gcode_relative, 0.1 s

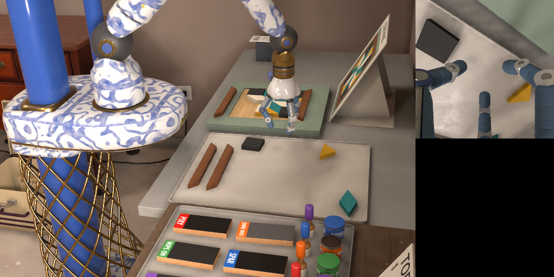R 497 118 875, 0 0 -100, 100 3 0, 55, tips 0 -36 147, 31 18 147, -31 18 147. Base. Camera 718 -1303 1594, -27 84 -46, 96 27 -7

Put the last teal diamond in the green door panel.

G91 G1 X15.7 Y-21.5 Z0.5 A-0.1 B-0.1 C0.2 S55.3
